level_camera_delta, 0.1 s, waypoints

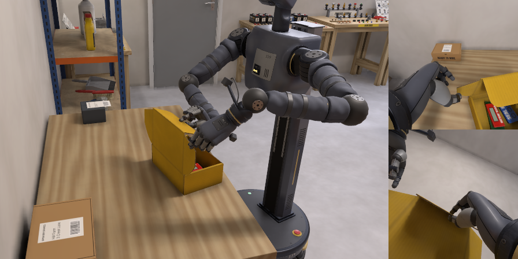R -22 560 1178, -81 8 -58, -7 -100 -4, 0, tips 15 41 124, 16 58 126, 6 45 63, -11 43 56, -22 42 51. L 34 535 980, -33 85 41, 77 0 64, 24, tips 15 -19 124, 15 -74 125, 6 -44 75, -10 -40 66, -21 -39 59. Base. Camera 778, 2 45 90, 100 -4 0

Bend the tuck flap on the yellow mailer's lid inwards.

R510499505502501498500t500497500i500501500m500500500r501499500l500500500 L500500499499501500499t500499501i500500500m500500500r500499500l499500500 B500500500
